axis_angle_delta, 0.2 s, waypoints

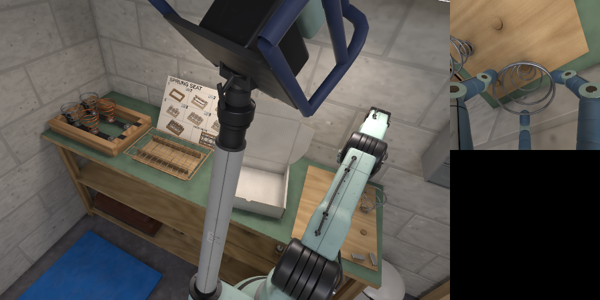R 668 -112 915, 0 -1 -100, 85 52 -1, 87, tips 0 -54 146, 44 25 147, -43 25 147. Base. Camera -351 92 1715, 69 27 -67, 43 -90 7

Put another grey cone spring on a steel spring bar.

position: -1.8 1.9 7.6; rotation: 0.70 0.71 0.08 0.7; gripper: 7.3; thumb: 0.0 0.3 0.0; index: -0.4 -0.2 0.0; middle: 0.4 -0.2 0.0
base: 0.0 0.0 0.0
